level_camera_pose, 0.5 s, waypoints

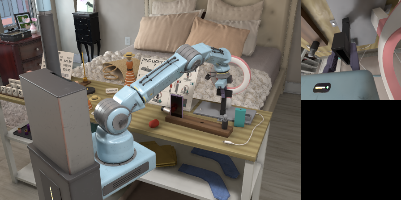R 374 692 1566, 16 98 -7, 46 -1 89, 30. Base. Camera 827, -1 42 91, 100 2 0
R593673641516598493546499589030 B500500500

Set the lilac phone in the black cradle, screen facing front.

R582657643516598493546499589030
